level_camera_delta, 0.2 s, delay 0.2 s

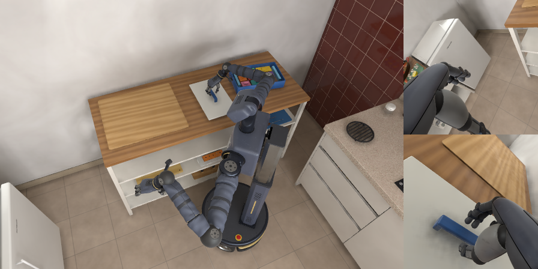R 102 1509 1548, 0 100 0, -92 0 -39, 35, tips 15 22 124, 24 72 125, 6 72 125, -10 40 66, -22 39 59. L -244 1330 656, 0 100 0, 98 0 -19, 96, tips 15 12 123, 21 -106 124, 4 -106 125, -13 -107 122, -28 -104 102. Base. Camera 1572, 1 79 61, 100 -1 0

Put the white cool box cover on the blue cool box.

R500512500500500500499t500500500i500500500m500500500r500500500l500500500 L500500500 B500500500
